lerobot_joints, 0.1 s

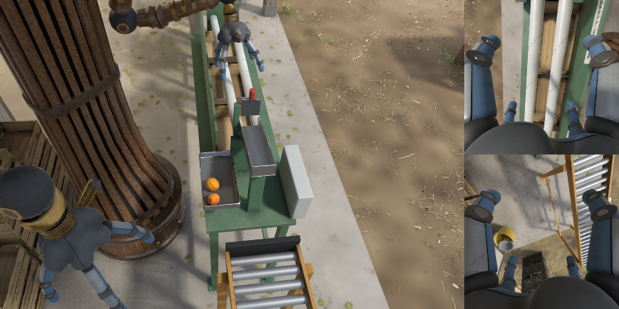R joints 70 66 -87 99 67 -87 45, 690 -440 479, 15 8 -99, 94 -33 12, 195, tips 0 -110 179, 109 0 179, 0 109 179, -109 0 179. L joints 12 -18 33 126 28 -100 59, 369 472 313, 32 -12 -94, 6 -99 14, 195, tips 0 110 179, 110 0 179, 0 -110 179, -110 0 179. Torso joints 651. Camera 1063 -503 1221, -36 50 -78, 79 62 3
{"right_j1.pos": 70.1, "right_j2.pos": 65.9, "right_j3.pos": -86.6, "right_j4.pos": 98.8, "right_j5.pos": 66.6, "right_j6.pos": -86.7, "right_j7.pos": 45.3, "right_grip.pos": 100, "right_thumb_x.pos": 0.0, "right_thumb_y.pos": -109.6, "right_thumb_z.pos": 178.9, "right_index_x.pos": 109.4, "right_index_y.pos": 0.0, "right_index_z.pos": 179.0, "right_middle_x.pos": 0.0, "right_middle_y.pos": 109.4, "right_middle_z.pos": 179.0, "right_ring_x.pos": -109.4, "right_ring_y.pos": 0.0, "right_ring_z.pos": 179.0, "left_j1.pos": 11.8, "left_j2.pos": -17.9, "left_j3.pos": 33.3, "left_j4.pos": 125.9, "left_j5.pos": 28.0, "left_j6.pos": -99.7, "left_j7.pos": 59.3, "left_grip.pos": 100, "left_thumb_x.pos": 0.0, "left_thumb_y.pos": 109.8, "left_thumb_z.pos": 178.8, "left_index_x.pos": 109.9, "left_index_y.pos": 0.0, "left_index_z.pos": 178.8, "left_middle_x.pos": 0.0, "left_middle_y.pos": -109.9, "left_middle_z.pos": 178.8, "left_ring_x.pos": -109.9, "left_ring_y.pos": 0.0, "left_ring_z.pos": 178.8, "t1.pos": 650.8}

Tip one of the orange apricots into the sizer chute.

{"right_j1.pos": 70.1, "right_j2.pos": 65.9, "right_j3.pos": -86.6, "right_j4.pos": 98.8, "right_j5.pos": 66.6, "right_j6.pos": -86.7, "right_j7.pos": 45.3, "right_grip.pos": 100, "right_thumb_x.pos": 0.0, "right_thumb_y.pos": -109.6, "right_thumb_z.pos": 178.9, "right_index_x.pos": 109.4, "right_index_y.pos": 0.0, "right_index_z.pos": 179.0, "right_middle_x.pos": 0.0, "right_middle_y.pos": 109.4, "right_middle_z.pos": 179.0, "right_ring_x.pos": -109.4, "right_ring_y.pos": 0.0, "right_ring_z.pos": 179.0, "left_j1.pos": 11.7, "left_j2.pos": -21.0, "left_j3.pos": 29.5, "left_j4.pos": 131.3, "left_j5.pos": 28.4, "left_j6.pos": -100.8, "left_j7.pos": 64.3, "left_grip.pos": 100, "left_thumb_x.pos": 0.0, "left_thumb_y.pos": 109.8, "left_thumb_z.pos": 178.8, "left_index_x.pos": 109.9, "left_index_y.pos": 0.0, "left_index_z.pos": 178.8, "left_middle_x.pos": 0.0, "left_middle_y.pos": -109.9, "left_middle_z.pos": 178.8, "left_ring_x.pos": -109.9, "left_ring_y.pos": 0.0, "left_ring_z.pos": 178.8, "t1.pos": 650.8}
